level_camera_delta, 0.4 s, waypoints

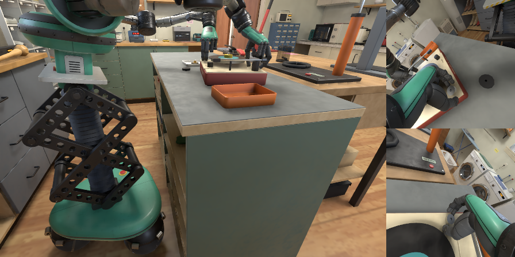R 252 128 804, -1 100 0, 87 1 -49, 35, tips 15 22 124, 23 72 125, 6 73 125, -10 40 66, -21 39 59. L 58 128 984, 0 100 0, 5 0 100, 35, tips 15 -22 124, 23 -72 126, 6 -72 125, -10 -40 66, -22 -39 59. Base. Camera 1057, 1 47 88, 100 -1 0

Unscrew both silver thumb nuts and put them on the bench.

R500501500500500500488t499506500i500493500m500493500r500500500l500501499 L500500500500500500484t500493500i500511500m500509501r500500500l500500500 B500500500
